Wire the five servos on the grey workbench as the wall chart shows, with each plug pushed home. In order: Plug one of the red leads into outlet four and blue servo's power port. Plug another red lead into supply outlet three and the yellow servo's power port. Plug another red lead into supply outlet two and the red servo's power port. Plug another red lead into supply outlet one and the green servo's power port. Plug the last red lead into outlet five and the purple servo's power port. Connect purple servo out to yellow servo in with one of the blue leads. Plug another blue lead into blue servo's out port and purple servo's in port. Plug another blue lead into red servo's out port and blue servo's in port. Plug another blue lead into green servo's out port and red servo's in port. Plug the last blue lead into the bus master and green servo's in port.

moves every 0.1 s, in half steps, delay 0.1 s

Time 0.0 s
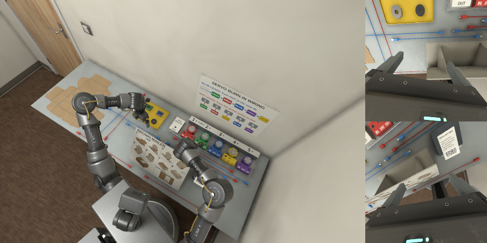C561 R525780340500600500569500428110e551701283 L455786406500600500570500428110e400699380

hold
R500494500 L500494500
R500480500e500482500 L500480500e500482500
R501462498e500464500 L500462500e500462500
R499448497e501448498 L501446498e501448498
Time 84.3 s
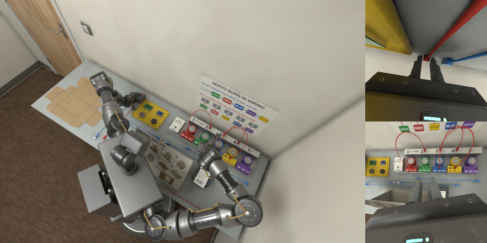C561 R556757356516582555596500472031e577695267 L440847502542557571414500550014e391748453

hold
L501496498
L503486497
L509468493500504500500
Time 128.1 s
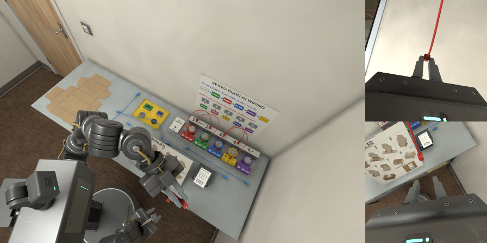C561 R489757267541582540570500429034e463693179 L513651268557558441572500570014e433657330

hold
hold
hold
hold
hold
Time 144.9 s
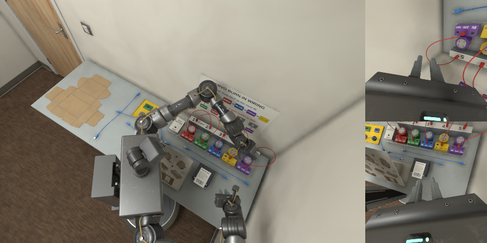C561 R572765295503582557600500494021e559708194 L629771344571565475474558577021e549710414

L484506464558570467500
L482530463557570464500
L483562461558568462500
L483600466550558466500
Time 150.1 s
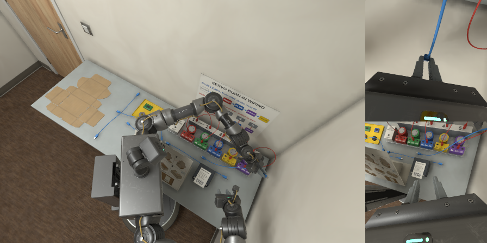C561 R572765295503582557600500494034e559708194 L639771320566557452559500581014e556716402

L492362499500506500500
L475380510500506500500
L443412531e457438545
L411444553e443448574
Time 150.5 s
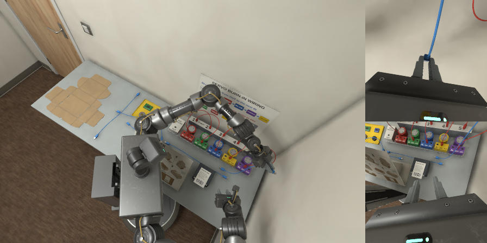C561 R572765295503582557600500494034e559708194 L635747321565557449562500579014e550702405

L386468572
R499498504 L375480578
R502494511498508499500 L378484577
R507490522497520501500e507474526 L387484570
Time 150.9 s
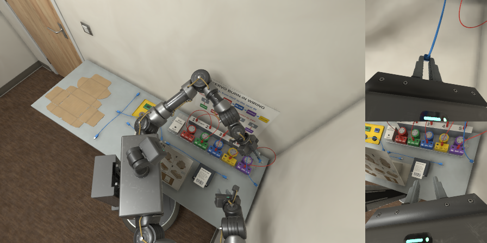C561 R572765296504582557600500493034e559708195 L612742335565556449562500579014e536696424

R516482543497538501500e514456557 L413478552
R522474560497556501500e518438586 L441468535
R526470570498566499500 L472460517
R528468571501566498500 L491454507
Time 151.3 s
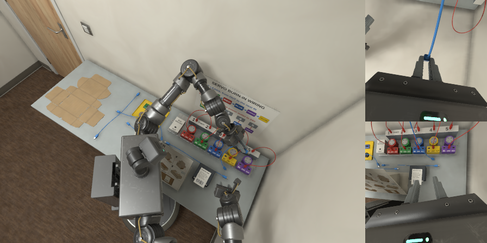C561 R576761306521583551592501461034e562697209 L599736342565557449562500579014e526693433

R521476555503552497500 L499442502
R514482536503536497500 L501424498e477460487
R506492513 L500400496e471450480
R501496503 L500380496e469444475
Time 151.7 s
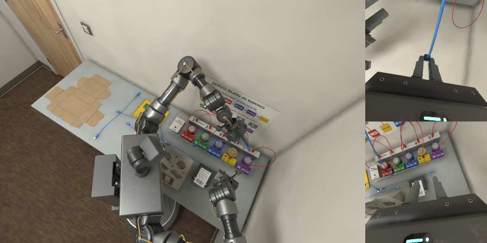C561 R579757315535582545579500438034e562690223 L599722343564557449562500579014e522686431

L500366496e469442469
L501362498e470440462
L500360500e470440456
L499360502500500500500e473442449
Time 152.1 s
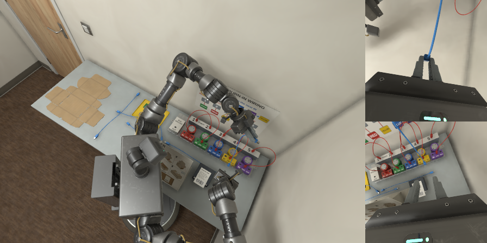C561 R579757314535582545579500438034e562690223 L599696342564557449562500578014e516675424

L498360499e474440440
L499362497e474440430
L500362494
L502366488
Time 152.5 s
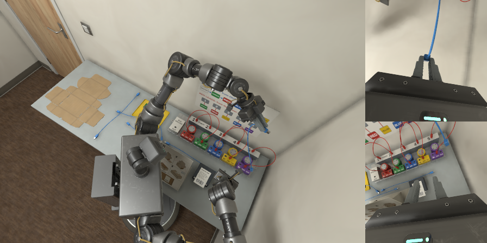C561 R579757314535582545579500438034e562690223 L599669342564557449562500578014e511663411

L504386478
L506410468
L506448462
L508476462
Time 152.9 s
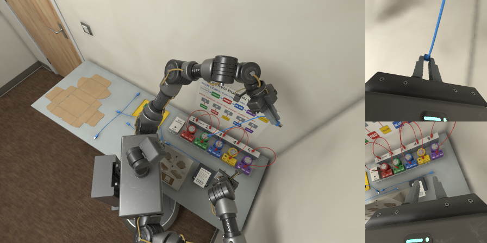C561 R579757314535582545579500438034e562690223 L600651337564558449562500578014e509655391

L510494463
L509498465
L508502462
L507500460
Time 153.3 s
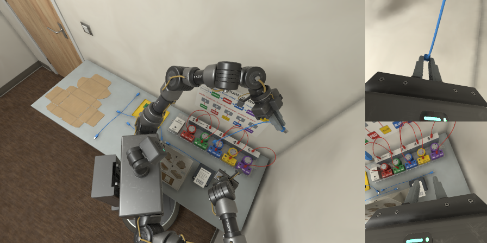C561 R579757314535582545579500438034e562690223 L602651330564557449562500579014e511655384

L506500457
L505498459
L506500462
L507500466
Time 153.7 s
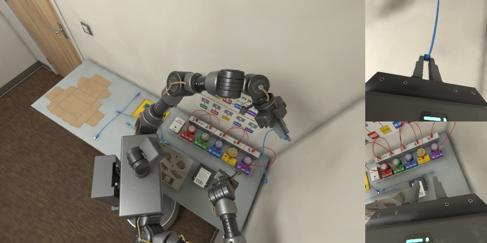C561 R579757314535582545579500438034e562690223 L603651322564557449562500578014e513655378

L506500474
L503500482
hold
L499500497
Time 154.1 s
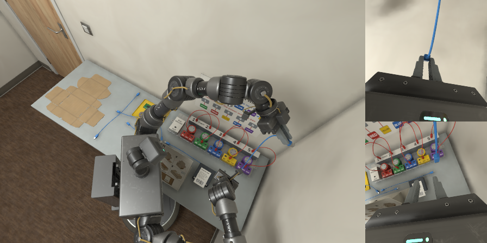C561 R579757314535582545579500438034e562690223 L604651318564557449562500579014e514655374

hold
hold
hold
hold
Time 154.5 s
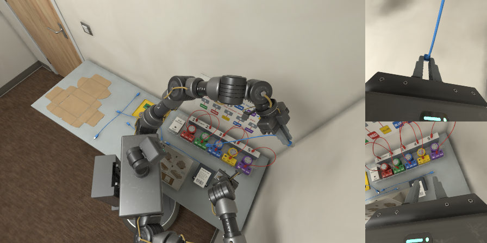C561 R579757314535582545579500438034e562690223 L604651318564557449562500578014e514656374

hold
hold
hold
hold
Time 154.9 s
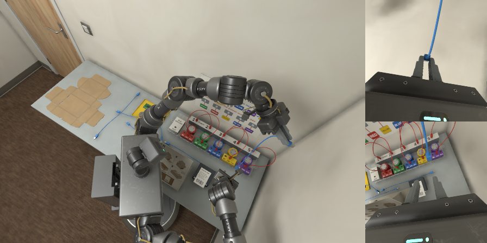C561 R579757314535582545579500438034e562690223 L604651318564557449562500578014e514656374

hold
hold
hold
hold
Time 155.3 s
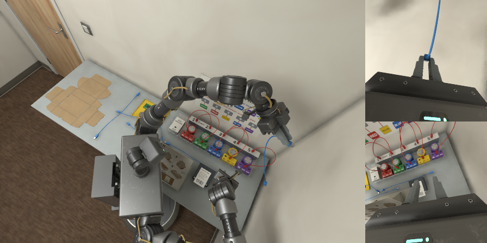C561 R579757314535582545579500438034e562690223 L604651318564557449562500578014e514656374

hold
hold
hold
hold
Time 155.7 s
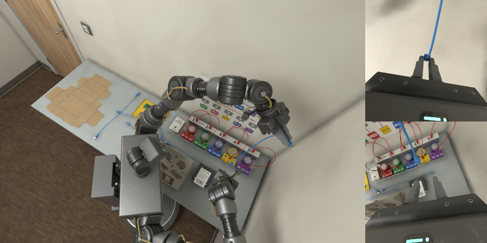C561 R579757314535582545579500438034e562690223 L604651318564557449562500579014e514656374

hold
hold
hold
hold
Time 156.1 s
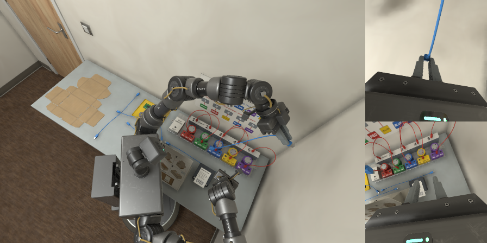C561 R579757314535582545579500438034e562690223 L604651318564557449562500579014e514656374

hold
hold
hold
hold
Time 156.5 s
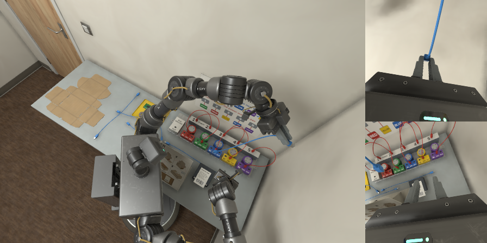C561 R579757314535582545579500438034e562690223 L604651318564557449562500578014e514656374

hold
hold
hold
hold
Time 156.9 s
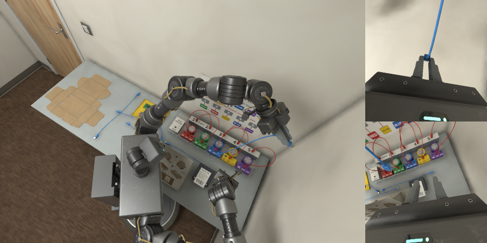C561 R579757314535582545579500438034e562690223 L604651318564557449562500578014e514656374

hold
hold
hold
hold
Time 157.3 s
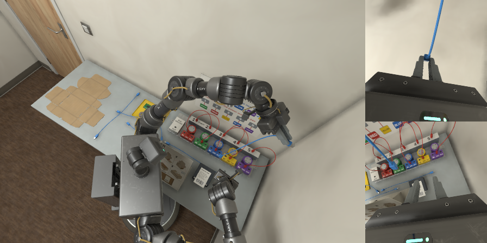C561 R579757314535582545579500438034e562690223 L604651318564557449562500578014e514656374

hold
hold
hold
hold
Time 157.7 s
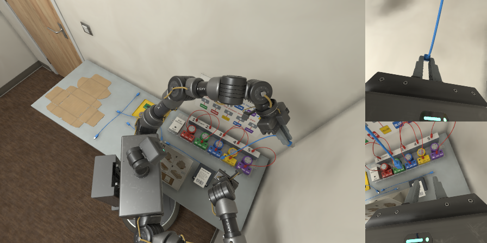C561 R579757314535582545579500438034e562690223 L604651318564557449562500578014e514656374

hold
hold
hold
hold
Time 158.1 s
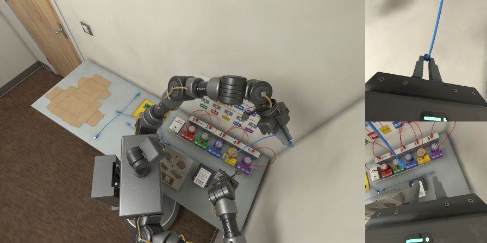C561 R579757314535582545579500438034e562690223 L604651318564557449562500578014e514656374

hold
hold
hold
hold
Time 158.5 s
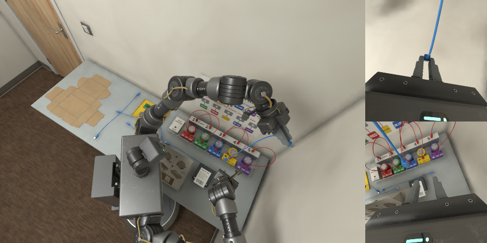C561 R579757314535582545579500438034e562690223 L604651318564557449562500578014e514656374

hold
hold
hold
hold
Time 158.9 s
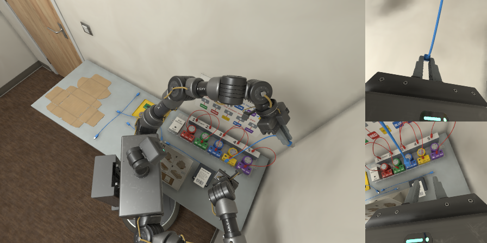C561 R579757314535582545579500438034e562690223 L604651318564557449562500578014e514656374

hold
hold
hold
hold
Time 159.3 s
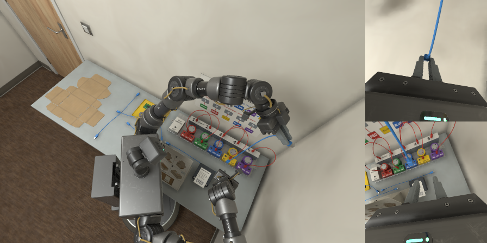C561 R579757314535582545579500438034e562690223 L604651318564557449562500578014e514656374

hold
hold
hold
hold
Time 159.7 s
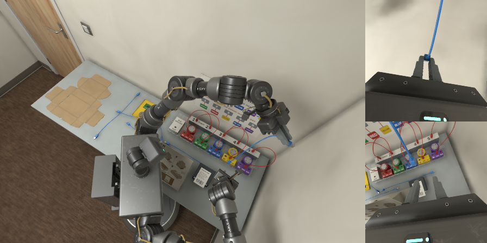C561 R579757314535582545579500438034e562690223 L604651318564557449562500578014e514656374

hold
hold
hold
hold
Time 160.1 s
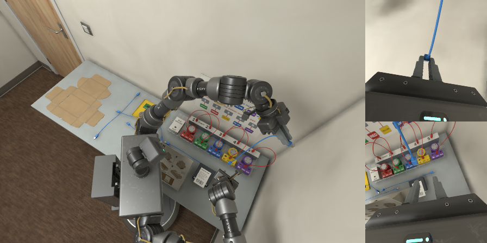C561 R579757314535582545579500438034e562690223 L604651318564557449562500578014e514656374

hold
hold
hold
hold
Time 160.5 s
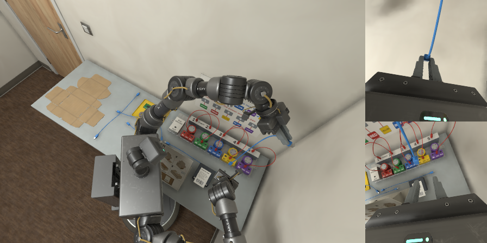C561 R579757314535582545579500438034e562690223 L604651318564557449562500578014e514656374

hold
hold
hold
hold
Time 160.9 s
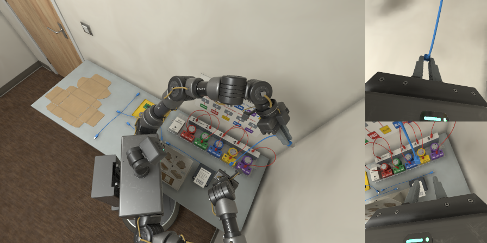C561 R579757314535582545579500438034e562690223 L604651318564557449562500578014e514656374

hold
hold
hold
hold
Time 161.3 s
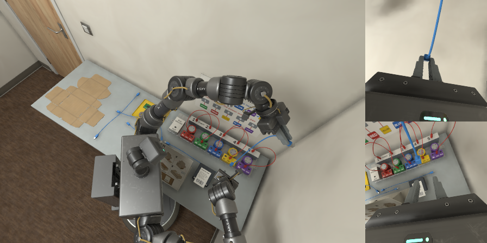C561 R579757314535582545579500438034e562690223 L604651318564557449562500578014e514656374

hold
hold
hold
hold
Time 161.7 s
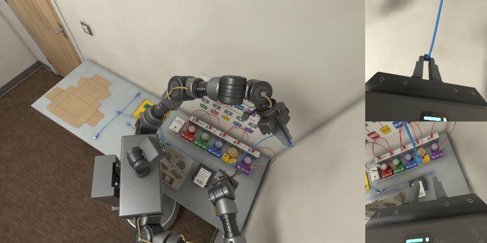C561 R579757314535582545579500438034e562690223 L604651318564557449562500578014e514656374

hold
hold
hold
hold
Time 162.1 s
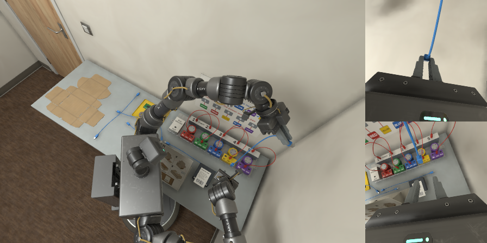C561 R579757314535582545579500438034e562690223 L604651318564557449562500578014e514656374

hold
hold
R503502508500502500500
R509504516
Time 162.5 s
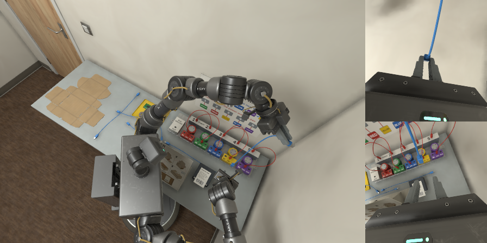C561 R579757314535582545579500438034e563690224 L604651318564557449562500578014e514656374

R520510536500502500500
R529516552500502500500
R536518561
R537518559500502500500e514512557
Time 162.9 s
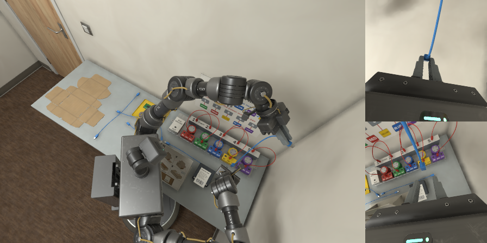C561 R584760323536582544578500437034e566692233 L604651318564557449562500579014e514656374

R528512543
R516506525
R505500508 L497498497
hold
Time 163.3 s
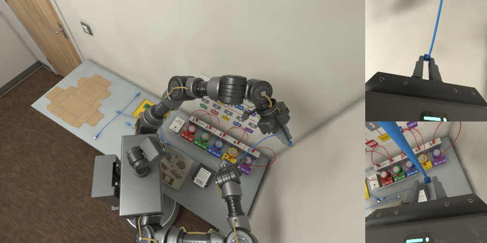C561 R588761329536582544577500437034e567693239 L604651318564557449562500579014e514656374

hold
R500500500
hold
hold
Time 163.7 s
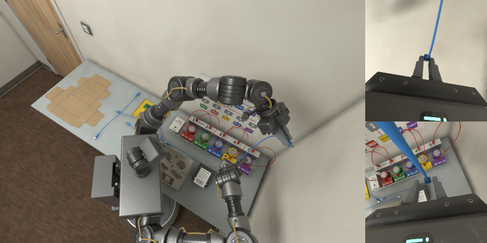C561 R588761329536582544577500436034e567693239 L604651318564557449562500578014e513656374

hold
R500500500500500500466
hold
hold
hold
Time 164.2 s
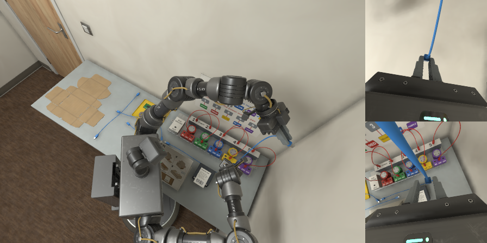C561 R588761329536582544577500436019e567693239 L604651318564557449562500578014e514656374

hold
hold
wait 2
B500500504
B500500516
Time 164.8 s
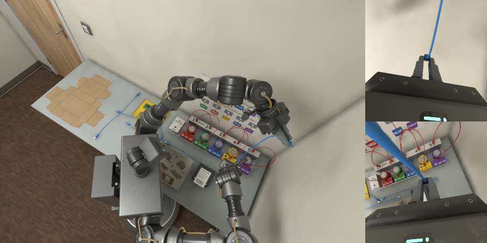C561 R588762329536582544577500437014e567693239 L604651318564557449562500579014e513656374

B500500533
R498500506 L500498506 B499500548
L498498510 B500500560
L496498509 B500500567
